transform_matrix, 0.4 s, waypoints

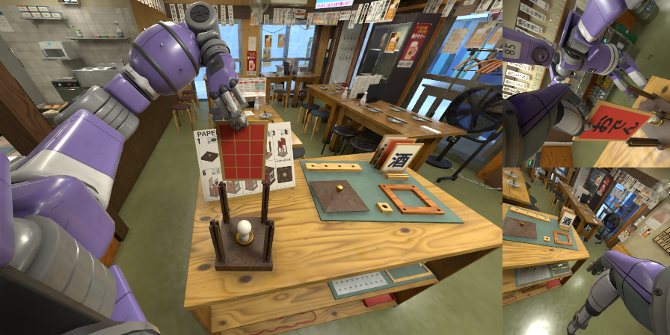R 421 -361 354, 0 0 -100, 100 0 0, 96, tips 15 -12 123, 21 106 124, 4 106 125, -13 107 122. L 398 311 406, 26 -42 -87, 77 64 -8, 0, tips 15 -42 124, 24 -54 125, 6 -55 124, -10 -43 56. Base. Head 40 37. Camera 132 56 556, 61 51 -60, 65 -76 0
right matrix: 0.000 1.000 0.002 0.421 1.000 0.000 0.000 -0.361 0.000 0.002 -1.000 0.354; gripper: 0.096; thumb: 0.015 -0.012 0.123; index: 0.021 0.106 0.124; middle: 0.004 0.106 0.125; ring: -0.013 0.107 0.122
left matrix: -0.584 0.768 0.261 0.398 0.647 0.635 -0.422 0.311 -0.490 -0.078 -0.868 0.406; gripper: 0.000; thumb: 0.015 -0.042 0.124; index: 0.024 -0.054 0.125; middle: 0.006 -0.055 0.124; ring: -0.010 -0.043 0.056
base: 0.000 0.000 0.000
head: 0.702 0.648

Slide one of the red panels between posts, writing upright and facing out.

right matrix: 0.000 1.000 0.001 0.421 1.000 0.000 0.000 -0.361 0.000 0.001 -1.000 0.354
left matrix: -0.589 0.762 0.271 0.398 0.639 0.644 -0.421 0.311 -0.495 -0.074 -0.866 0.397; thumb: 0.022 -0.087 0.094; index: 0.017 -0.029 0.111; middle: 0.005 -0.030 0.108; ring: -0.010 -0.042 0.056
head: 0.703 0.647
